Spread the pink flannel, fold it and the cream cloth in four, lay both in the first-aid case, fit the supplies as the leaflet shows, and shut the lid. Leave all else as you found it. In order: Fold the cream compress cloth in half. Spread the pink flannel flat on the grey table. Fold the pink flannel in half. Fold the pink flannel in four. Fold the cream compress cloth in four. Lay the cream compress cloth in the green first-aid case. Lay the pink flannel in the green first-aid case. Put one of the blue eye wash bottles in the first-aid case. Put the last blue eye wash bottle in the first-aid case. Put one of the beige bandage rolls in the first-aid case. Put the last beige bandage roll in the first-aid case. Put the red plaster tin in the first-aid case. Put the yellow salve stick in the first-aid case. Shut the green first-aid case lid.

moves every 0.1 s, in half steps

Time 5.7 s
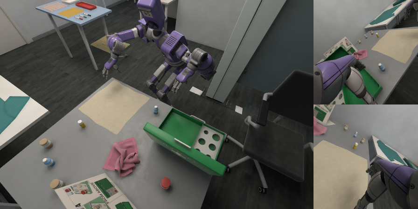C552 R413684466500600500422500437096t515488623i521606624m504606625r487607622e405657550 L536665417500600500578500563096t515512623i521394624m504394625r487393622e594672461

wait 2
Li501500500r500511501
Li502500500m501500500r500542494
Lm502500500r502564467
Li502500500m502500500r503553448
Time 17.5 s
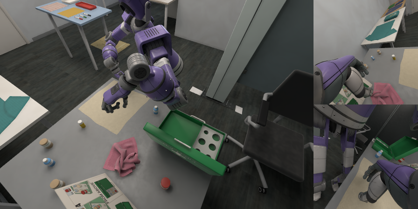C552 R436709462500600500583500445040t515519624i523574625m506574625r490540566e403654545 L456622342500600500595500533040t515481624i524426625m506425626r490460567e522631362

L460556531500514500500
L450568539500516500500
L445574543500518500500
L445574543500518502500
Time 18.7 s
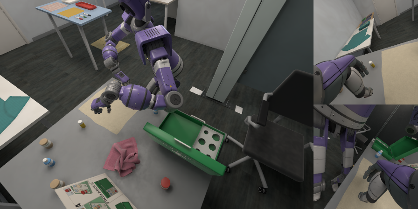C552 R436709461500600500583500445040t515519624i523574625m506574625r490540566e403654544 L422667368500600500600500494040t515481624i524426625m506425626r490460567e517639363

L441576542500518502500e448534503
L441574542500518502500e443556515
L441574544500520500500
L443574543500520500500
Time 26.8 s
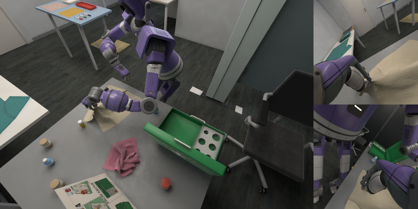C552 R439689460500600499583500445000t516543624i524552625m506551625r490540566e399650542 L394689392500600500591500459000t515463624i524452625m503455624r490457556e487658372

R506436497i499498499r500500497 L505434495
R502476498r500500497
R500498500r500500497 L500500500
R500500500r500501498 L500500500
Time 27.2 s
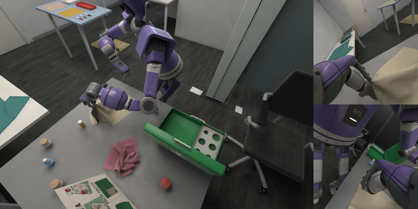C552 R439683460500600500583500445000t516543624i524552625m506551625r490540562e396646540 L394683392500600500591500459000t515463624i524452625m503455624r490457556e486655370

hold
Rr500501499
hold
R500502500
R494514497500502500500t500498500i500502500m500504500r500500501
R485528492t499485502i501511501m500513501r500499503
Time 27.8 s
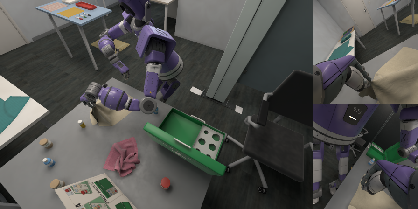C552 R438685459500600500583500444000t516542623i524553625m506553625r490541561e396647540 L395683392500600500591500459000t515463624i524452625m503455624r490457556e486655370

R478538489500504500500t500477502i501521501m501524501r500499505
R478538487500506500500t499476500i500519500m500520500
R478540487i499515499m500514499
R478538487500504500500m499506500r500500501
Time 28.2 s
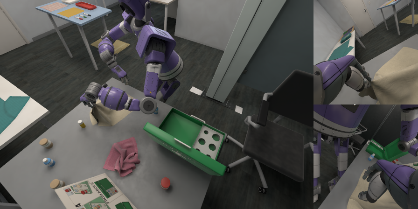C552 R434694457500600500581500442042t515518624i524575625m507575625r490540565e398649540 L395683392500600500591500459000t515463624i524452625m503455624r490457556e486655370

R478538487500504500500t500497500
R480538488500506500500
R480538488
R478538487498504502500
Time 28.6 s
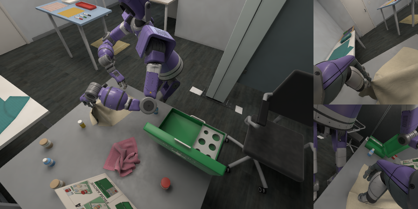C552 R430701454501600500579500439046t515516624i524577625m506577626r490540566e400652539 L395683392500600500591500459000t515463624i524452625m503455624r490457556e486655370

R480540488498504502500
R485540490500504500500
R489538493
R491538495500502500500
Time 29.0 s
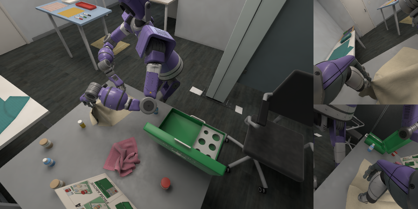C552 R426711452501600500578500437046t515516624i524577625m506577626r490540566e401655538 L395683392500600500591500459000t515463624i524452625m503455624r490457556e486655370

R496536499
R500536500
R500536500
R500536500
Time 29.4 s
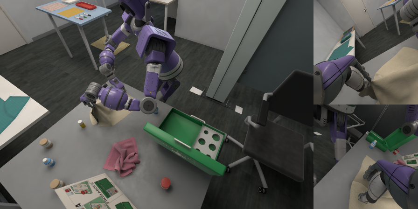C552 R426717452500600500577500437046t515516624i524577625m506577626r490540566e403658537 L395683392500600500591500459000t515463624i524452625m503455624r490457556e486655370

R500530500
R500526500
R500516500
hold
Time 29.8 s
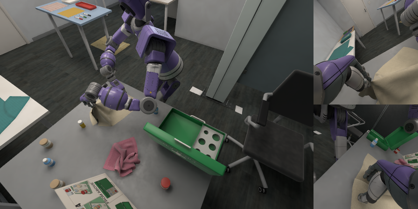C552 R426722452500600500577500437046t515515624i524577625m506577625r490540566e405659536 L395683392500600500591500459000t515463624i524452625m503455624r490457556e486655370

R500510502t500501500
hold
Ri500501500m501501500
Rt500502500
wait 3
Rt500505500i500496500m500496500
hold
Ri500496500m500496500
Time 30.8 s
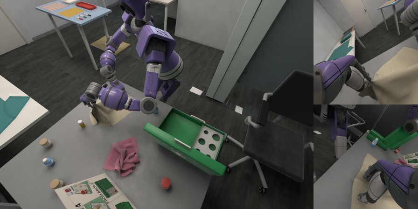C552 R426722452500600500577500437044t515516624i524575625m507575625r490540566e405659536 L395683392500600500591500459000t515463624i524452625m503455624r490457556e486655370

Rt500505500i500496500m500496500
Ri500496500m500496500
Rt500505500i500496500m500496500
Ri500496500m500496500
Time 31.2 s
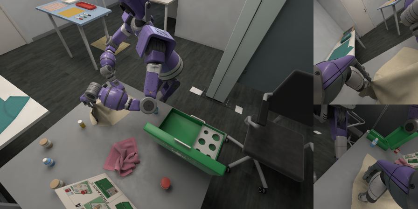C552 R426722452500600500577500437039t515517624i524572625m507571625r490540566e405659536 L395683392500600500591500459000t515463624i524452625m503455624r490457556e486655370

Rt500505500i500496500m500496500
Rt500505500i500496500m500496500
Rt500506500i500496500m500496500
Ri500496500m500496500
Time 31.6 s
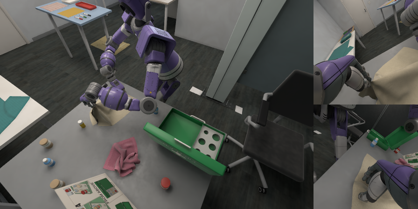C552 R425722452500600500577500437033t515518625i524567625m507566625r490540566e405659536 L395683392500600500591500459000t515463624i524452625m503455624r490457556e486655370

Rt500506500m500496501
Rt500502499i500496500m500496500
Rt500501500i500496500m500495500
Rm500495500
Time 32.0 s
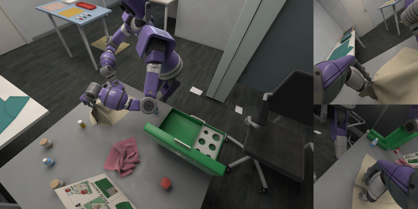C552 R426722452500600500577500437026t515520624i524562625m507560625r490540566e405659536 L395683392500600500591500459000t515463624i524452625m503455624r490457556e486655370

Ri500497500m500495500
Ri500496500m500495500
Rm500495500
Ri500496500m500495500
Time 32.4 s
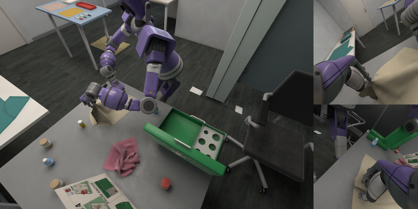C552 R426722452500600500577500437021t515520624i524557625m507554625r490540566e405659536 L395683392500600500591500459000t515463624i524452625m503455624r490457556e486655370

Ri500497500m500495500
Ri500497501m500495500
Ri500497501m500495500
Ri500496500
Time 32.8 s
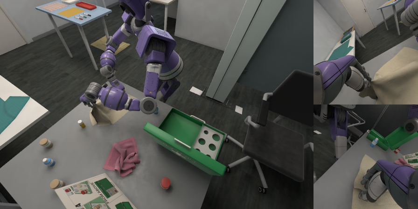C552 R426722452500600500577500437016t515520625i523553625m507549625r490540566e405659536 L395683392500600500591500459000t515463624i524452625m503455624r490457556e486655370

Ri500495500
Ri500496499
Rt501512498m499497498
Rt502521496i498495498m498493497r500500497
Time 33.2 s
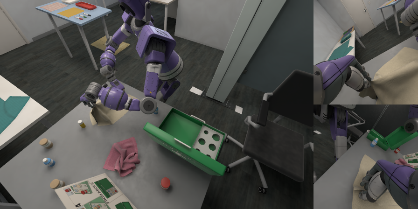C552 R425722452499600500577500437011t515521624i523548625m507546625r490540566e405659536 L395683392500600500591500459000t515463624i524452625m503455624r490457556e486655370

Rt503529492i497492496m498490494
hold
Rt502520494i498492497r500500497
hold
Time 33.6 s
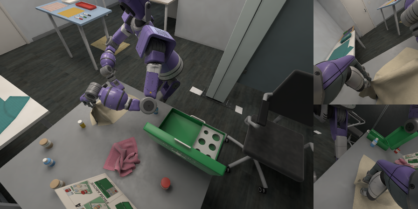C552 R425722452500600500577500437000t515531623i522547624m506543624r490540563e405659536 L395683392500600500591500459000t515463624i524452625m503455624r490457556e486655370

Rt502520494i498491497r500500497
Rt502521493i498490495r500501497
hold
Rr500501497
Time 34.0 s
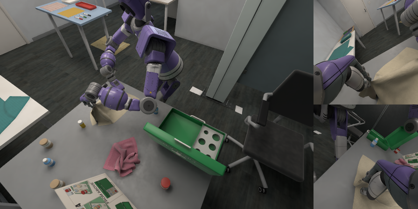C552 R425722452500600500577500437000t515532623i525545624m506544624r490541559e405659536 L395683392500600500591500459000t515463624i524452625m503455624r490457556e486655370

Rt502521493i495493496
Rr500501498
hold
Ri497490496r500501499
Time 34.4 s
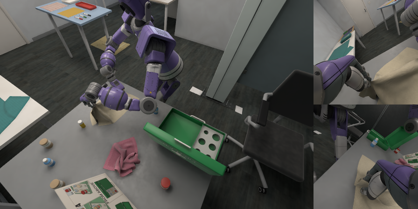C552 R425722452500600500577500437000t515532623i522547624m506544624r490542556e405659536 L395683392500600500591500459000t515463624i524452625m503455624r490457556e486655370

hold
hold
Rt502521493i495492496
hold
hold
